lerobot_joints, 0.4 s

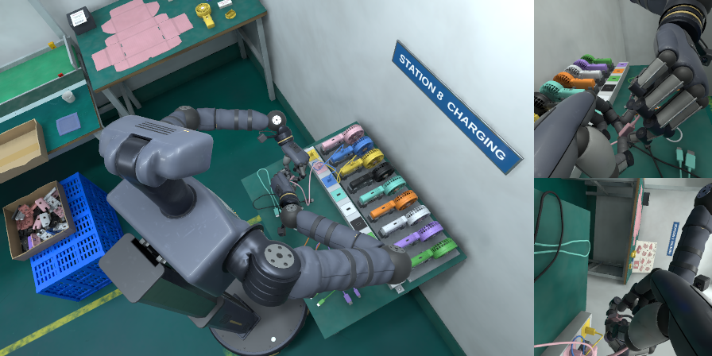R joints 53 36 -109 123 -27 -47 21, 391 23 135, 81 13 -58, -11 99 6, 7, tips 15 31 124, 16 63 126, 7 44 74, -10 41 66, -21 39 59. L joints 46 32 -72 82 -67 62 132, 404 20 108, -49 -24 -84, -13 97 -20, 0, tips 17 -37 106, 19 -54 108, 6 -45 62, -11 -43 56, -22 -42 51. Torso joints 814. Base. Camera 19 -386 1224, 26 39 -88, 65 -75 -14
{"right_j1.pos": 52.7, "right_j2.pos": 35.7, "right_j3.pos": -109.0, "right_j4.pos": 123.0, "right_j5.pos": -27.1, "right_j6.pos": -47.0, "right_j7.pos": 20.7, "right_grip.pos": 8, "right_thumb_x.pos": 14.9, "right_thumb_y.pos": 30.8, "right_thumb_z.pos": 124.4, "right_index_x.pos": 15.6, "right_index_y.pos": 62.7, "right_index_z.pos": 125.8, "right_middle_x.pos": 6.5, "right_middle_y.pos": 43.7, "right_middle_z.pos": 74.1, "right_ring_x.pos": -9.7, "right_ring_y.pos": 40.6, "right_ring_z.pos": 65.8, "right_little_x.pos": -20.8, "right_little_y.pos": 38.8, "right_little_z.pos": 59.2, "left_j1.pos": 46.2, "left_j2.pos": 31.6, "left_j3.pos": -71.9, "left_j4.pos": 81.9, "left_j5.pos": -67.1, "left_j6.pos": 61.6, "left_j7.pos": 131.5, "left_grip.pos": 0, "left_thumb_x.pos": 17.4, "left_thumb_y.pos": -36.6, "left_thumb_z.pos": 105.7, "left_index_x.pos": 18.8, "left_index_y.pos": -53.7, "left_index_z.pos": 108.1, "left_middle_x.pos": 6.4, "left_middle_y.pos": -45.2, "left_middle_z.pos": 62.3, "left_ring_x.pos": -10.6, "left_ring_y.pos": -42.7, "left_ring_z.pos": 55.8, "left_little_x.pos": -22.1, "left_little_y.pos": -41.7, "left_little_z.pos": 50.6, "t1.pos": 813.6, "forward.pos": 0.0, "left.pos": 0.0, "turn_left.pos": 0.0}

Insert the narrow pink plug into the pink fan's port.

{"right_j1.pos": 52.7, "right_j2.pos": 35.7, "right_j3.pos": -109.0, "right_j4.pos": 123.0, "right_j5.pos": -27.0, "right_j6.pos": -46.8, "right_j7.pos": 20.7, "right_grip.pos": 0, "right_thumb_x.pos": 15.1, "right_thumb_y.pos": 39.5, "right_thumb_z.pos": 124.3, "right_index_x.pos": 16.8, "right_index_y.pos": 51.3, "right_index_z.pos": 125.5, "right_middle_x.pos": 6.5, "right_middle_y.pos": 43.9, "right_middle_z.pos": 73.7, "right_ring_x.pos": -9.7, "right_ring_y.pos": 40.6, "right_ring_z.pos": 65.3, "right_little_x.pos": -20.6, "right_little_y.pos": 38.8, "right_little_z.pos": 59.0, "left_j1.pos": 46.2, "left_j2.pos": 31.6, "left_j3.pos": -71.9, "left_j4.pos": 82.0, "left_j5.pos": -67.1, "left_j6.pos": 61.6, "left_j7.pos": 131.5, "left_grip.pos": 0, "left_thumb_x.pos": 18.4, "left_thumb_y.pos": -46.1, "left_thumb_z.pos": 101.3, "left_index_x.pos": 20.3, "left_index_y.pos": -45.0, "left_index_z.pos": 102.6, "left_middle_x.pos": 6.3, "left_middle_y.pos": -45.2, "left_middle_z.pos": 62.2, "left_ring_x.pos": -10.8, "left_ring_y.pos": -43.0, "left_ring_z.pos": 55.6, "left_little_x.pos": -21.7, "left_little_y.pos": -41.7, "left_little_z.pos": 50.5, "t1.pos": 813.6, "forward.pos": 0.0, "left.pos": 0.0, "turn_left.pos": 0.0}
